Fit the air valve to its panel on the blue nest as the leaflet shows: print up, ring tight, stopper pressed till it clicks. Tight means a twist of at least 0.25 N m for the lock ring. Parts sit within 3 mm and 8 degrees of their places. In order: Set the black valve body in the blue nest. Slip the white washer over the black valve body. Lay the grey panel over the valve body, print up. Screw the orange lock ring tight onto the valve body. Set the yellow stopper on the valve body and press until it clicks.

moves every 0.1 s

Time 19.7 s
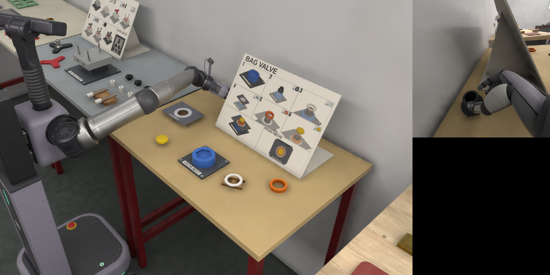C536 R526710620568557546555501417020t513516605i513560605m505537562r492534555e445680556

R468490488t500503500i500497500m499500500r500499500
R478494492t500504500i500495500m500500501r500500501
Rt500503500i500497500m500500501r500500501
Rt500504500i500495500
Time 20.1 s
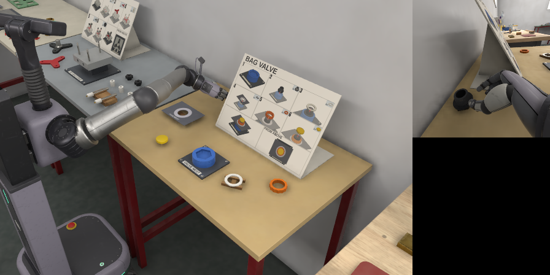C536 R519708617568557546555501417012t513521604i513555605m505536562r492534556e445675549

Rt500504500i500495500
Rt500504500i500496500
Rt499504500i500495500
Rt500504500i501495500
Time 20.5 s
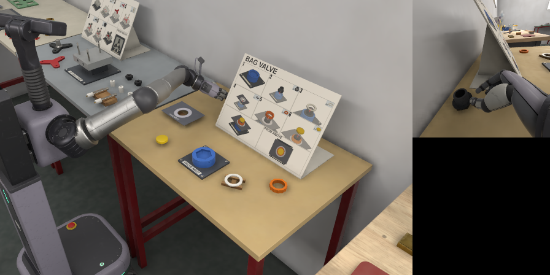C536 R518708617568557546555501417005t513526604i513549605m505537562r491534555e445675549

Rt500504500i501495500
Rt500504500i501495500
Rt500504500i500496500
R501499501t500496500i499505500
